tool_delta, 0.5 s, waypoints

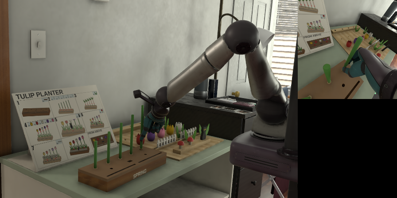R -5 395 1353, -35 94 4, 8 -1 100, 0, tips 17 36 124, 16 55 126, 7 45 62, -10 43 56, -22 42 51. Base. Camera 495, 1 17 98, 100 -5 0

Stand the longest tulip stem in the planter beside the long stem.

R497500508500500500500t501515495i503485494m500500501r500500500l500500500 B500500500
